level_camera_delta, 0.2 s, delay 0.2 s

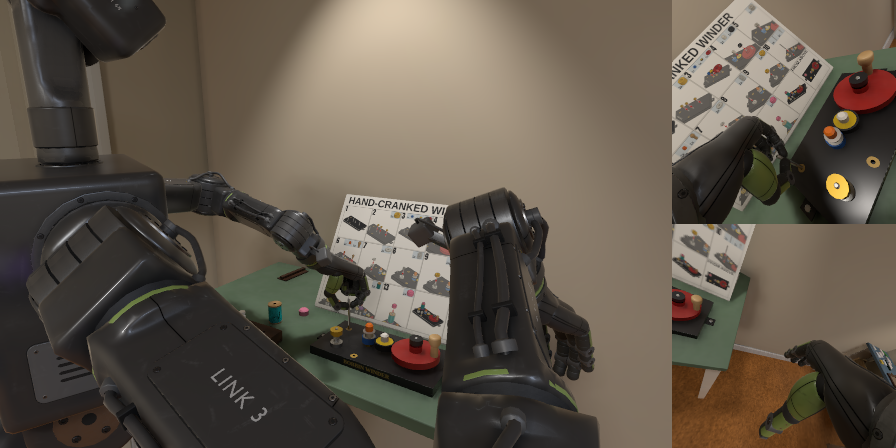R 214 296 440, -1 100 0, 84 1 54, 96, tips 15 -12 123, 21 106 124, 4 106 125, -13 107 122, -28 104 102. L 26 401 844, 7 100 5, -89 9 -44, 0, tips 18 -37 106, 20 -52 108, 7 -45 63, -10 -43 56, -22 -42 51. Base. Camera 1264, 0 24 97, 100 1 0

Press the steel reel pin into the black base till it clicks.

R500500500t500500500i500500500r500500500l500500500 L500500500500500500500t501494498i501505497m500500500r500500500l500500500 B500500500
